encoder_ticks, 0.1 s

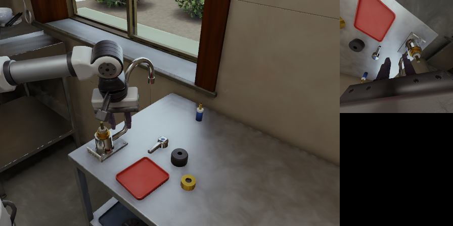R joints -88 103 71 122 82 95 94, 629 187 137, 19 14 -97, -76 65 -6, 32. Torso joints 532. Base. Camera 306 -305 584, 60 56 -57, 71 -70 5
1048,3223,2853,3434,2979,3126,3115,32,532,0,0,2048

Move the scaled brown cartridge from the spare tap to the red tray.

973,3201,2827,3439,3007,3130,3318,32,532,0,0,2048
